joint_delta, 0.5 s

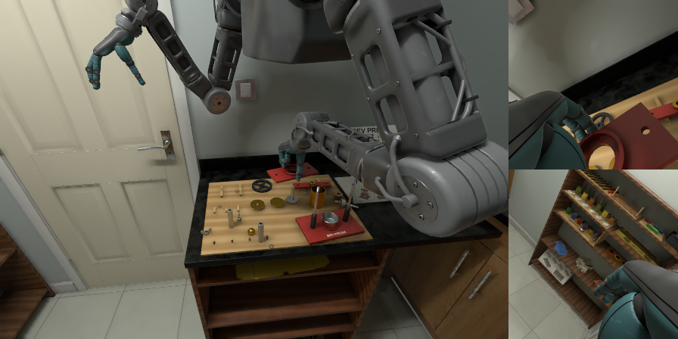R joints 10 11 -9 144 7 -115 16, 412 -206 1342, 0 0 -100, 100 0 0, 96, tips 15 -12 123, 21 106 124, 4 106 125, -13 107 122. L joints -9 42 -96 128 -17 -50 8, -53 -11 1054, 0 0 -100, -2 100 0, 68, tips 15 -5 124, 24 -88 126, 7 -88 125, -10 -43 56. Torso joints 684. Base. Camera 295 580 1465, -29 -81 -51, -94 35 -2

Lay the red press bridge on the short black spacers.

R498501500500499502500500 L443678434564351585532485t501471497i499513500m500514498r500500500 T501
